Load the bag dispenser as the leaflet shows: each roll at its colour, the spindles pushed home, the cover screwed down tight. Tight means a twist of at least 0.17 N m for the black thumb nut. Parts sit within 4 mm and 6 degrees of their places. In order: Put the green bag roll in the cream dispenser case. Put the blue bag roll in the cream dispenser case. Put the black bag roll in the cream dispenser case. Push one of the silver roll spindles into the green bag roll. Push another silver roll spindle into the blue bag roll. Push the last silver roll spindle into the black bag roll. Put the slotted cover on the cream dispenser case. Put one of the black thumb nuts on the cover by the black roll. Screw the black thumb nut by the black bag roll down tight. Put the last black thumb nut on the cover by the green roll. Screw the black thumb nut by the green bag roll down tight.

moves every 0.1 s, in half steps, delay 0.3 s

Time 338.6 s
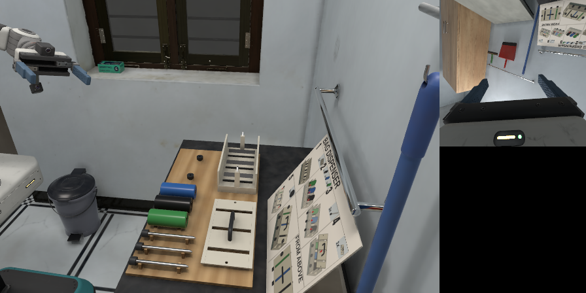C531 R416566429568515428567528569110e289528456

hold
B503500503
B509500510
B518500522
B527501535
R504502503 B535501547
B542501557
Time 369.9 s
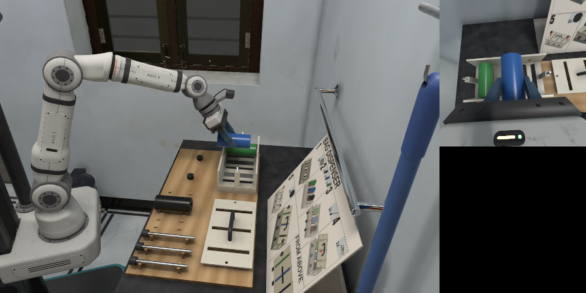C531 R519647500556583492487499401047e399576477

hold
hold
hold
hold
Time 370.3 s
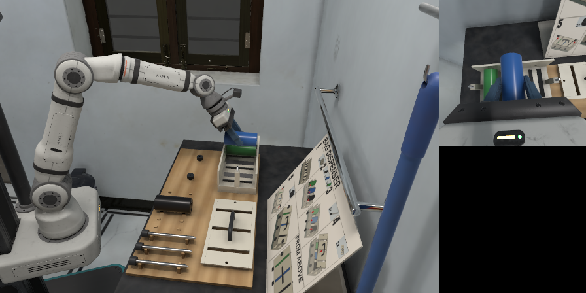C531 R521647501556582492486500401047e402577478

hold
R497516499499498498500
R497538499
R500556500
R500564500
R500564500
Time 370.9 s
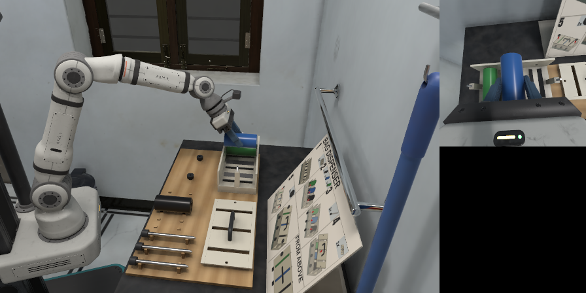C531 R521652501557582492487500401047e402578478

R500556500
R500542500499500498500
R497530499
R498516501
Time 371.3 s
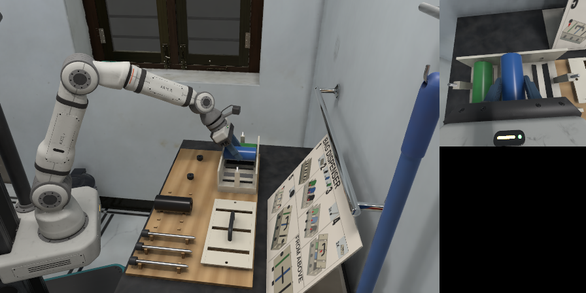C531 R521664501557582492487500401047e406579479

hold
hold
R500498500500500500514
R500498500500500500508
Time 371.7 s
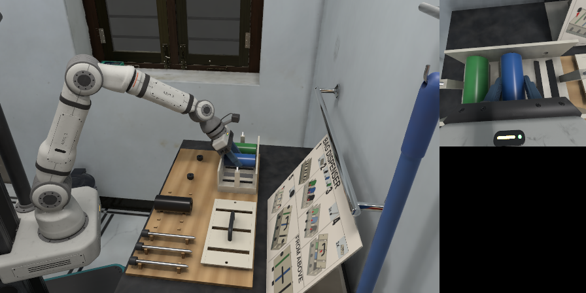C531 R521669501557582492487499401047e408580480

hold
hold
hold
hold
R494472501
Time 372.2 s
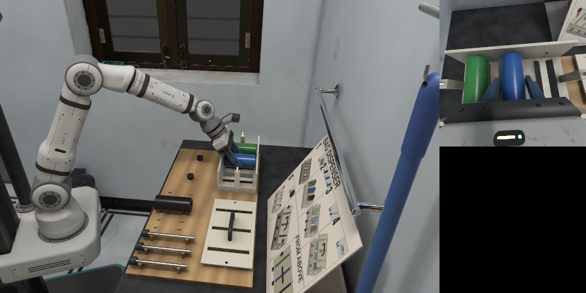C531 R521668501557582492487499401055e408580480

R487442500
R477416498
R471408494
R452422474501500502500
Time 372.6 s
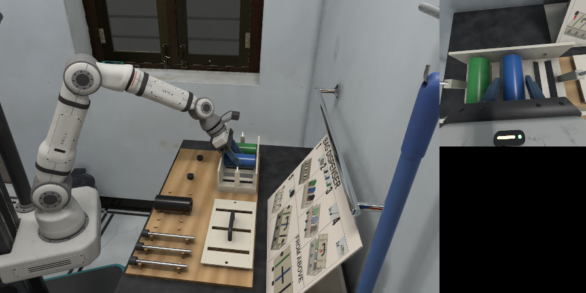C531 R519660501557582492487499401055e404579479

R435446451502500504500
R427472433501500506500
R424492427
R423502424500500504500
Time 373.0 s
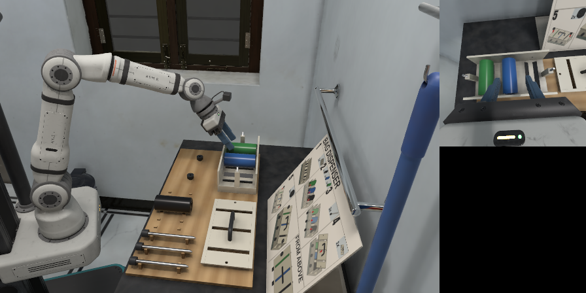C531 R510646496556582493487500401055e390574474

R420502423501500506500
R420502423501502506500
R423502424501502506500
R423502424
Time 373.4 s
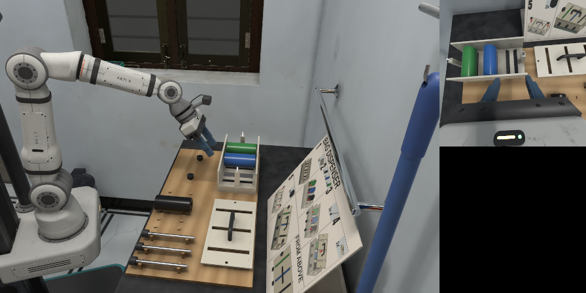C531 R492645479553584493487500401055e373571468

R421504424499500507500
R419508425499500507500
R422520428
R432546443500502504500
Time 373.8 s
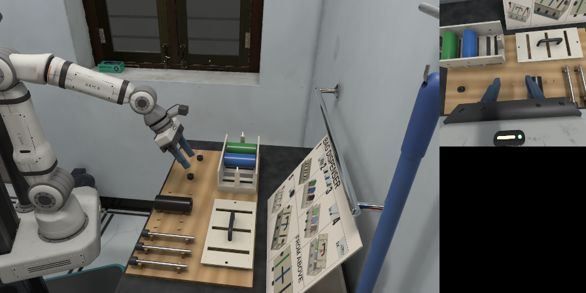C531 R475646463550586494487501401055e356571467

R446568464
R472566482
R490550493
R502530499
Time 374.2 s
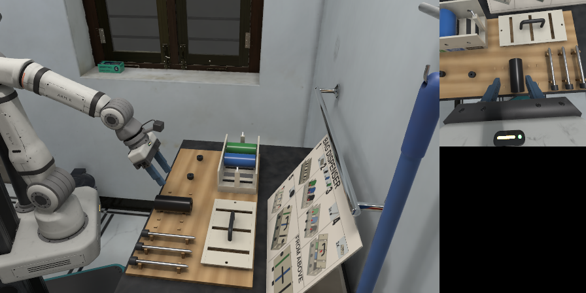C531 R460655452548588494487501401055e345573471

R502514499
hold
hold
hold
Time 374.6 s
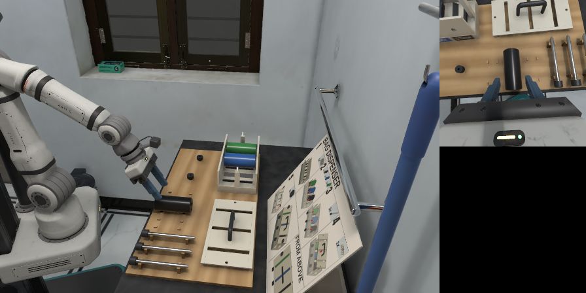C531 R459663451548588494487501401055e348572471

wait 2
R504516500
R509532500
R511540499
R511540499
R511536499
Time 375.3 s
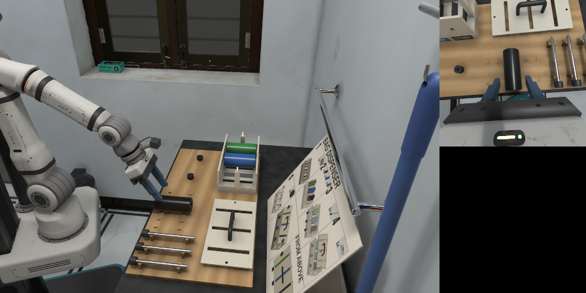C531 R459665451548588494487501401055e351572470

R508532498
R502518499
R500506500
R500500500
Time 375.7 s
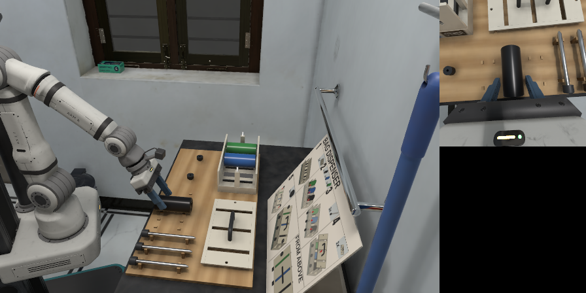C531 R462673451548588494487501401055e358571469

hold
hold
hold
R500500500498500501484
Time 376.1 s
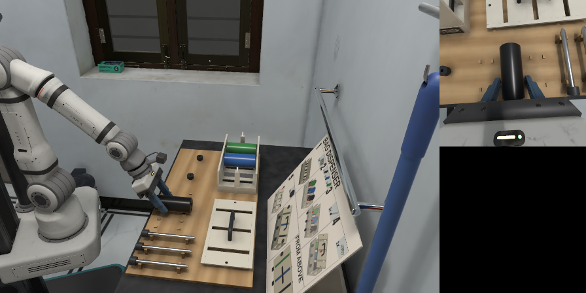C531 R462675451548588494487501401055e359571468

hold
hold
hold
hold
hold
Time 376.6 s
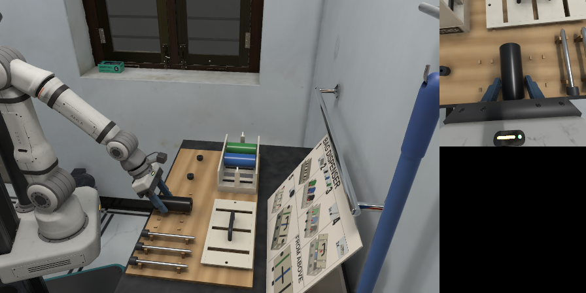C531 R462675451547588493487500401048e359571468

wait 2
R500470500
R498438501
R496410502
R502398504
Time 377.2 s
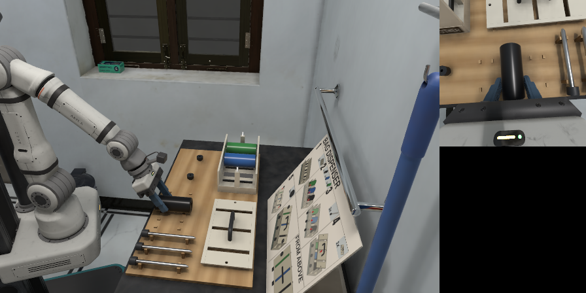C531 R462673451547588493487500401048e357571469

R518396516
R539408528
R566442542
R586474553502500499500
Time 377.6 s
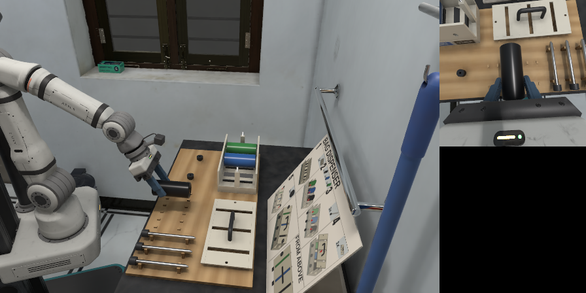C531 R463652452547588493486500401048e348572470

R596494559
R594502560
R594508560
R596508559
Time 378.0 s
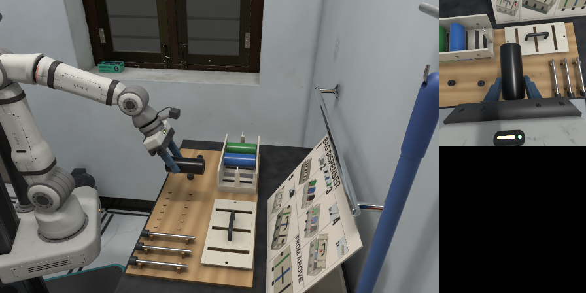C531 R478644461547588493486500401048e362571467

R596508559
R590508555
R571506544
R547504531
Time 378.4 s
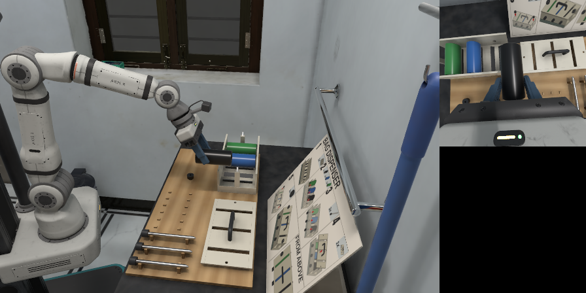C531 R498645473547588493486500401048e384572469

R525500517
R511500506
R503498501
hold
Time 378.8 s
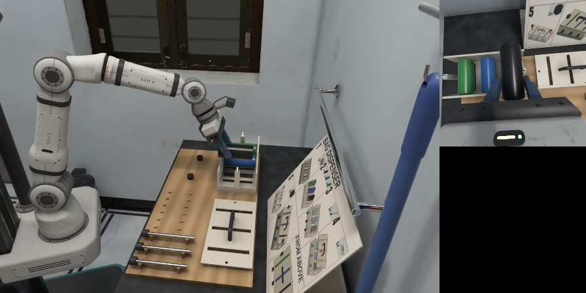C531 R512646482547588493486500401048e395575472

hold
R500500500
hold
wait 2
R500518500
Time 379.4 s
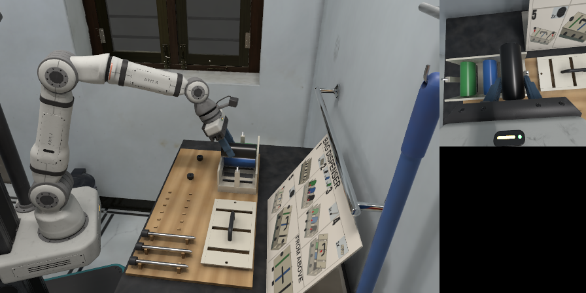C531 R513646482547588493486500401048e396575472

R498540501
R500558500499498498500
R500564500
R500562500
R498556501
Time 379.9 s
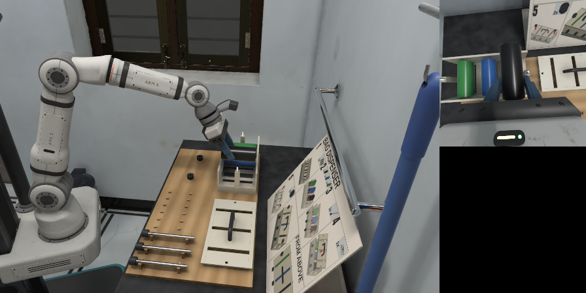C531 R513652483547588493486500401048e397575472

R498544501
R500530500
R500516500
hold
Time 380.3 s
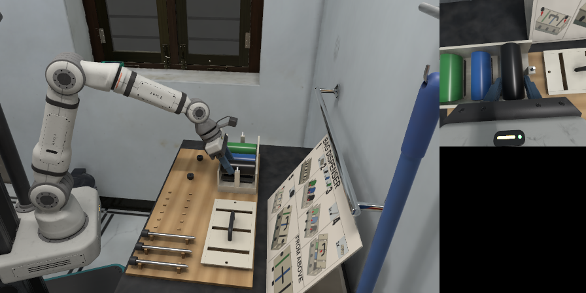C531 R513666483548587493487500401048e401577473

hold
R500500500501500502515
R500500500500500500508
R500502500500500500500
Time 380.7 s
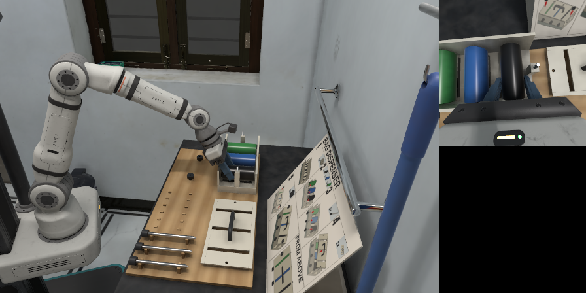C531 R513668483548587493487500401048e402577473

hold
hold
hold
hold
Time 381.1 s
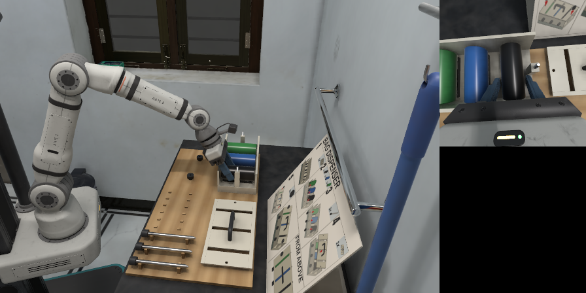C531 R513669483548588494487500401056e402577473

hold
R497494499
R494472501
R487446501
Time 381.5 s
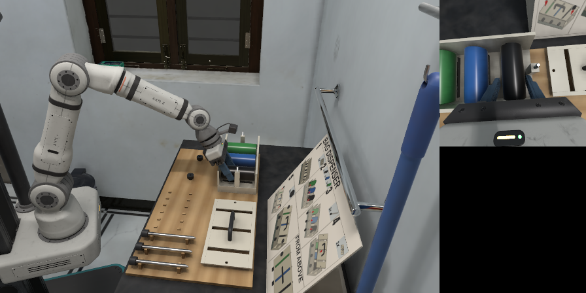C531 R513669483548588494487500401056e402577473

R480420500
R472408493500500500479
R455420475499500498500
R438444452
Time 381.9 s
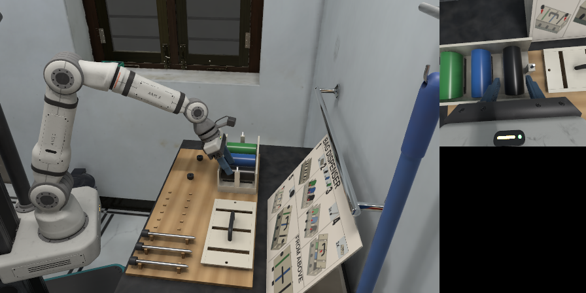C531 R511658483548588494487500401056e396575472

R429472434501500497500
R428494425500500496500
R425504425
R425502425499502498500
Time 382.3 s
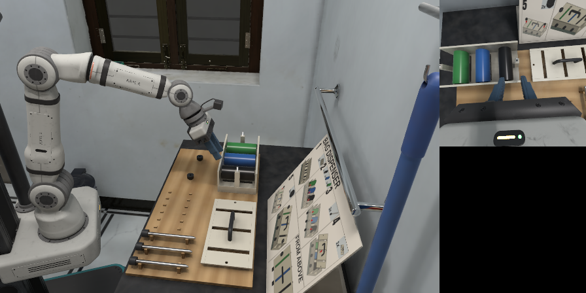C531 R496645471550587494487500401035e380571468

R427502424498502496500
R425504425498500496500
R425504425498500496500
R426506422
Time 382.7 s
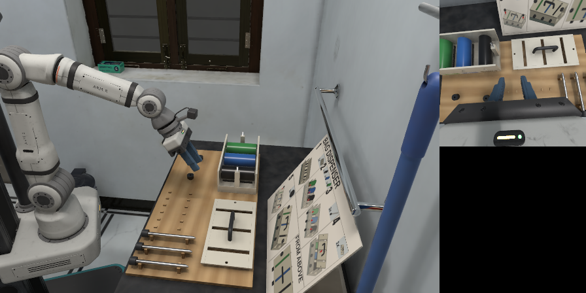C531 R480646455552585494487500401035e362571467

R426514422499502498500
R428524425499502498500
R431536428
R437550430497500499500
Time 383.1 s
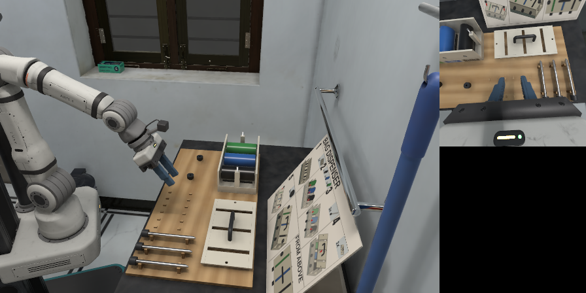C531 R465648441554584494487501401035e349572473

R443562434
R452568443
R472562463
R491548480
